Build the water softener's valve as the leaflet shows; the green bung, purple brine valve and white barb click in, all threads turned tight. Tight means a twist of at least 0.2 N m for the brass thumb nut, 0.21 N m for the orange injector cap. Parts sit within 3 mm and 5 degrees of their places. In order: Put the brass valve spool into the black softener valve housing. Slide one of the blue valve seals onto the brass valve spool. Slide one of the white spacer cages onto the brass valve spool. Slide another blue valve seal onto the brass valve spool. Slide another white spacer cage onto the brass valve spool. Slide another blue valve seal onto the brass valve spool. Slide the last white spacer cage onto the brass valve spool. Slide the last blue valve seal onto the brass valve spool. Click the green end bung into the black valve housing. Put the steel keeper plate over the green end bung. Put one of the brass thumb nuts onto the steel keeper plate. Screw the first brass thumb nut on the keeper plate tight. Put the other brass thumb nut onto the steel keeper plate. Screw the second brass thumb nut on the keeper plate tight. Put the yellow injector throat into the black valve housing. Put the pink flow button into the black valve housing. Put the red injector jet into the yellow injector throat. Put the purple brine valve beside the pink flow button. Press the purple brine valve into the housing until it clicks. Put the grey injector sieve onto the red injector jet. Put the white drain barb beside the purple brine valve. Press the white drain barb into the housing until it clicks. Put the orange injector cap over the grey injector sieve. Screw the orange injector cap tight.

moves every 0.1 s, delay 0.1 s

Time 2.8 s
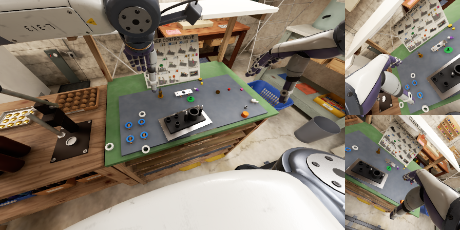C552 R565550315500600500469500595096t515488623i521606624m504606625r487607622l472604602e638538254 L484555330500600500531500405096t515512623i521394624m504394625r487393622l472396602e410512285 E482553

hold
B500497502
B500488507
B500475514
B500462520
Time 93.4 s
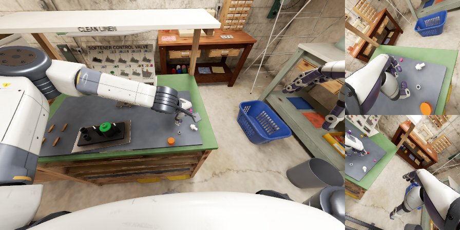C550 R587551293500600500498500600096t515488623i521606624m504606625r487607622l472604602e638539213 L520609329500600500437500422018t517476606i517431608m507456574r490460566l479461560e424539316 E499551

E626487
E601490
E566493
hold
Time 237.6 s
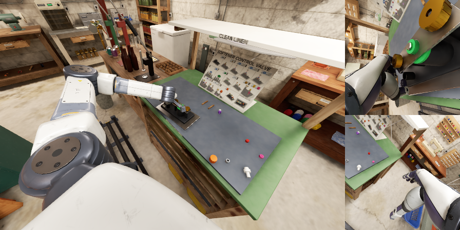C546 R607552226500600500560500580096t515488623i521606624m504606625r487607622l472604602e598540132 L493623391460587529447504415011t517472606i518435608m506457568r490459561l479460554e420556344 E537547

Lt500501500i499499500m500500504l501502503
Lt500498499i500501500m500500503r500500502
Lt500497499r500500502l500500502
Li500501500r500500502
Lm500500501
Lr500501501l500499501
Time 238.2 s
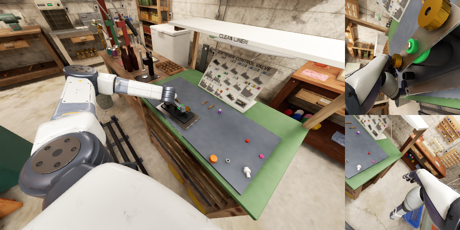C546 R607552226500600500560500580096t515488623i521606624m504606625r487607622l472604602e598540132 L493624391460587529447504415014t517474606i517433608m506457574r490459564l479462558e420556344 E537547

L500498500t500502500i500498500r500501501
L500490500
L501480500
L505472496500501499500
L512469491499504499500
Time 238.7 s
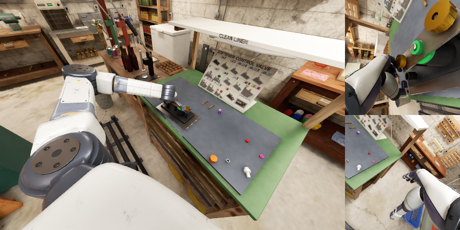C546 R607552226500600500560500580096t515488623i521606624m504606625r487607622l472604602e598540132 L493620391460587529447504415016t517474606i517431608m506457574r490460566l478461560e420555343 E537547

L524466482498509498500
L536468474498513498500
L546474467497516498500e519489509
L551483464497517498500e526490512
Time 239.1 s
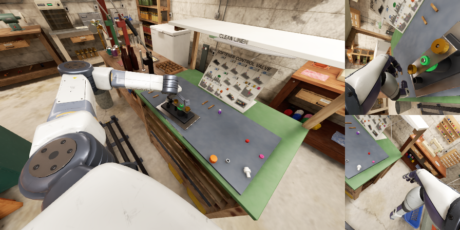C546 R607552226500600500560500580096t515488623i521606624m504606625r487607622l472604602e599540132 L502607385465588532439504421016t517475606i517431608m506457574r490460566l478461560e421552344 E537547

Re501501500 L553490462496518497500e529492511
L554495461496519497500e532496512
L554501461495520497500e534499511
L554506462495519498500e537501511
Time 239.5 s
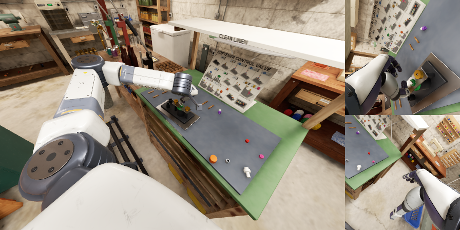C546 R607552226500600500560500580096t515488623i521606624m504606625r487607622l472604602e599540132 L522603370476591535421503438016t517475606i517431608m506457574r490460566l478461560e432549348 E537547

L553512462495519498500e540503509
L554515462496519498500e541505508
L552518462495518498500e544508505
L553518462495518499500e545510504
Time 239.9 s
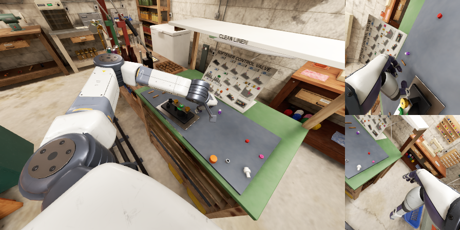C546 R607552226500600500560500580096t515488623i521606624m504606625r487607622l472604602e599540132 L544606355487593534408502461016t517475606i517431608m506457574r490460566l478461560e448550352 E537547

L552518464495518499500e545510501
L552519463496519499500e547510498
L552521464495519499500
L552521464495518499500
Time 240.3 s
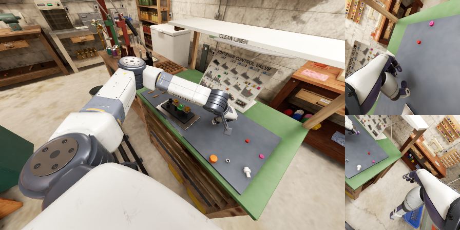C546 R607552226500600500560500580096t515488623i521606624m504606625r487607622l472604602e599540132 L565614340496595530401501485016t517475606i517431608m506457574r490460566l478461560e466553353 E537547

L552522464495518500500
L551522464496518500500e548513486
L552523464496519500500e550511482
L551523465496518500500
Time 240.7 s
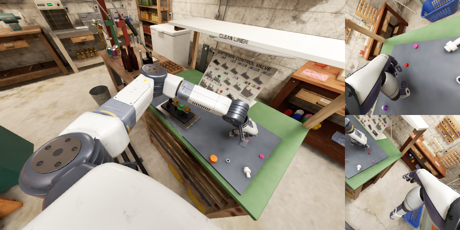C546 R607552226500600500560500580096t515488623i521606624m504606625r487607622l472604602e599540132 L586622326502597524400500510016t517475606i517431608m506457574r490460566l478461560e486559349 E537547

L546521469496516500500
L539519474496513501500
L528514481498510500500
L519510487499507500500
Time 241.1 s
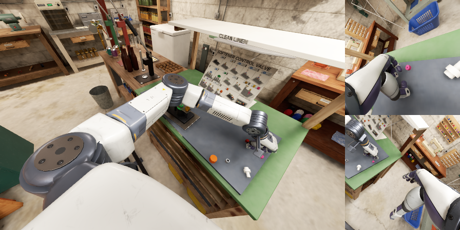C546 R607552226500600500560500580096t515488623i521606624m504606625r487607622l472604602e599540132 L602630314505598519404500529016t517475606i517431608m506457574r490460566l478461560e503564340 E537547

L509504494
L503502498499501500500
hold
L500500501
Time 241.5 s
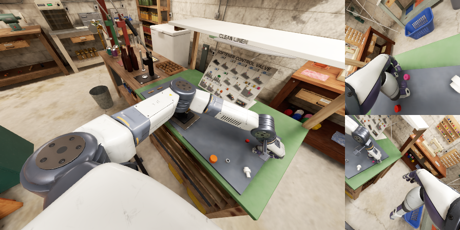C546 R607552226500600500560500580096t515488623i521606624m504606625r487607622l472604602e599540132 L609633309506598516407500537016t517475606i517431608m506457574r490460566l478461560e508567336 E537547

hold
L500502500
L500507500
L500511500
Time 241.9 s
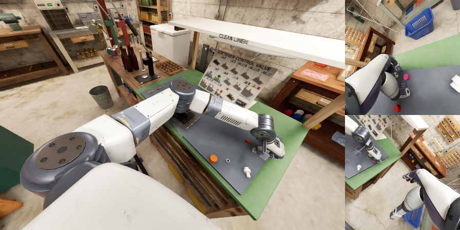C546 R607552226500600500560500580096t515488623i521606624m504606625r487607622l472604602e599540132 L609634309506599516407500537016t517475606i517431608m506457574r490460566l478461560e508567336 E537547

L501512501
L501509501
hold
hold
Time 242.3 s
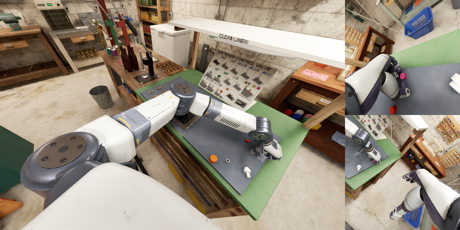C546 R607552226500600500560500580096t515488623i521606624m504606625r487607622l472604602e599540132 L610638310506599516407500537016t517475606i517431608m506457574r490460566l478461560e509570336 E537547

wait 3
Lt500495500i500505500
hold
Li500505500
Li501505500
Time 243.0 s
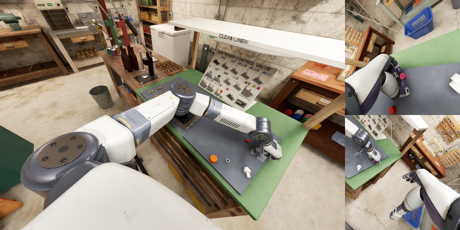C546 R607552226500600500560500580096t515488623i521606624m504606625r487607622l472604602e599540132 L610638310506599516407500537013t517473606i517433608m506457574r490460566l478461560e509570336 E537547

Li501505500
Lt501499500i501505500
Lt500497500i500505500
Lt501500499i500501499
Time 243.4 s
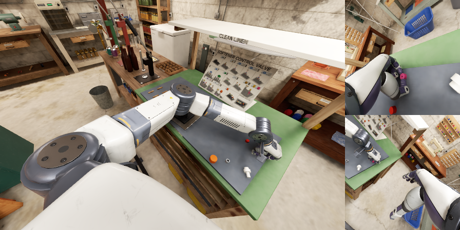C546 R607552226500600500560500580096t515488623i521606624m504606625r487607622l472604602e599540132 L610638310506599516407500537006t517470606i518440608m506457574r490460566l478461560e509570336 E537547

Lt500498499i500502498m500500497r500499498l501500498
Lr500500497
L500497500t500497499i500503499m500500497l501500497e500494501
L500490500m500500497r500500497
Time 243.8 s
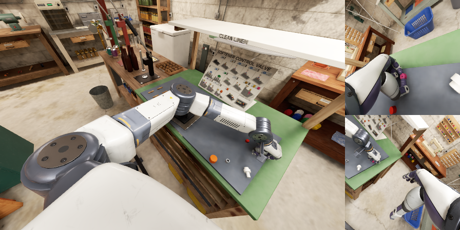C546 R607552226500600500560500580096t515488623i521606624m504606625r487607622l472604602e599540132 L610638310506599516407500537005t518469606i518441607m507457572r490460564l479461558e509570336 E537547

L496484503m500500497r500500497l500500498
L489482509m500500497l500500498
L478481519i501504498m500500497r500499498l500499498
L466479530
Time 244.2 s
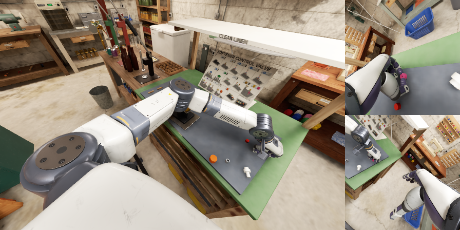C546 R607552226500600500560500580096t515488623i521606624m504606625r487607622l472604602e598540132 L608633311506598516407500537004t518468606i518440608m507457569r490460561l479460555e507566338 E537547

L457477538e452483527
L451477543e445482526
L449477544e442484522
L449477544m500499500r500499499l500500499e442488517
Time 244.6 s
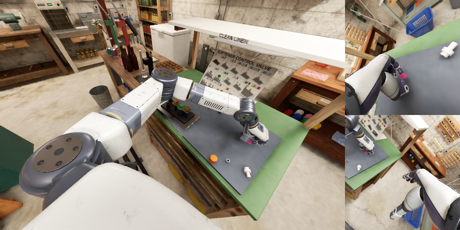C546 R607552226500600500560500580096t515488623i521606624m504606625r487607622l472604602e599540132 L592624324507598516407500537004t518468606i518440608m507457567r490459560l479459554e490560347 E537547

L449478544e444491512
L448479545e443491509
Re500500500 L448480545e445493504
L447481545e448494501
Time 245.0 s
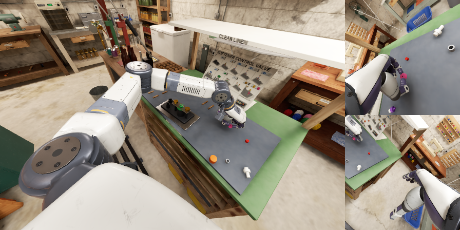C546 R607552226500600500560500580096t515488623i521606624m504606625r487607622l472604602e599540132 L572615342507598516407500537005t518468606i518440608m507456566r490458559l478459553e467556353 E537547

L448480545
L447484545
L448485546
L448488546e462499492
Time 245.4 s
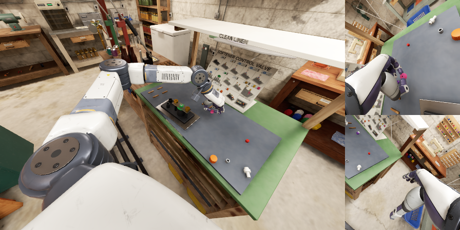C546 R607552226500600500560500580096t515488623i521606624m504606625r487607622l472604602e599540132 L551608360507598516407500537005t518468606i518440608m507456566r490458559l478459553e446554352 E537547

L447492546e466499491
L446496546e470500491
L446503546e476503492
L447508546e481504493
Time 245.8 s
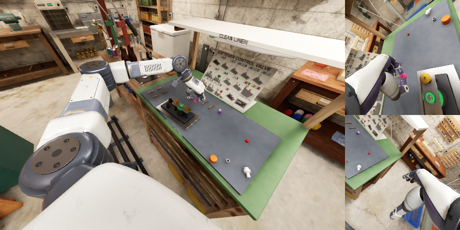C546 R607552226500600500560500580096t515488623i521606624m504606625r487607622l472604602e598540132 L530604378507598516407500537005t518468606i518440608m507456566r490458559l478459553e432555348 E537547

L449517544
L452528542
L458535536
L465536530
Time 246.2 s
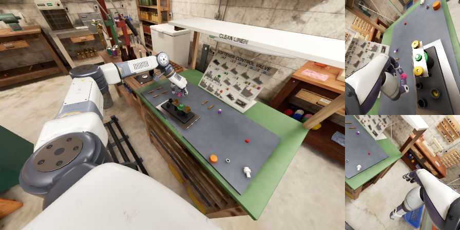C546 R607552226500600500560500580096t515488623i521606624m504606625r487607622l472604602e599540132 L510610395507599516407500537005t518468606i518440608m507456566r490458559l478460553e425557346 E537547

L475532521
L486524513
L494515506
L498507502
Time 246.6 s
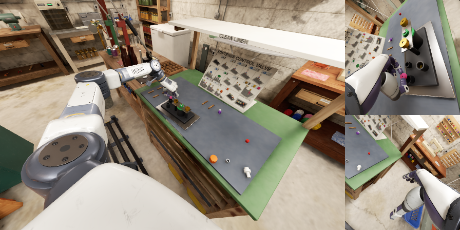C546 R607552226500600500560500580096t515488623i521606624m504606625r487607622l472604602e599540132 L500622404506599516407500537005t518468606i518440608m507456566r490458559l478460553e426563346 E537547

hold
hold
hold
L500500500501500501500
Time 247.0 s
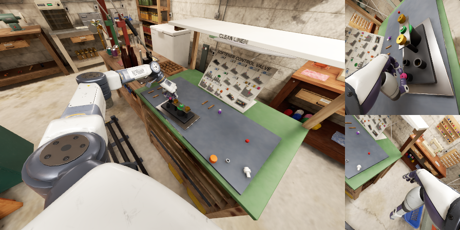C546 R607552226500600500560500580096t515488623i521606624m504606625r487607622l472604602e599540132 L499625405506599516407500537005t518468606i518440608m507456566r490458559l478459553e427563346 E537547

L501501500503500502500
L501502500504500503500
L500503500503500503500e499494500
L500504500502500502500
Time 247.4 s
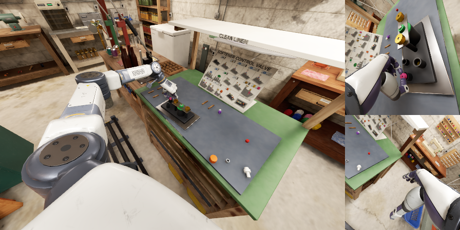C546 R607552226500600500560500580096t515488623i521606624m504606625r487607622l472604602e599540132 L499625405503598520407496537005t518468606i518440608m507456566r490458559l478459553e426563346 E537547

L500504500
L500504500
hold
hold
Lt499499500i500502500
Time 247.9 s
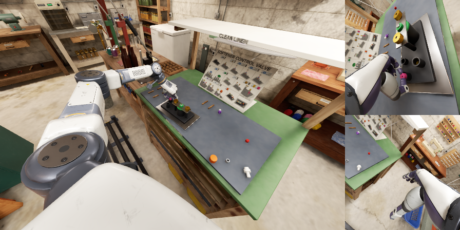C546 R607552226500600500560500580096t515488623i521606624m504606625r487607622l472604602e599540132 L499626405502598521407494537005t518468606i518440607m507456566r490458559l478460553e426562346 E537547

Lt500499500i500501500
Lt500502500i500498500
Lt500505501i499496500
Lt500507500i499492500m500500502r500500502l500500501
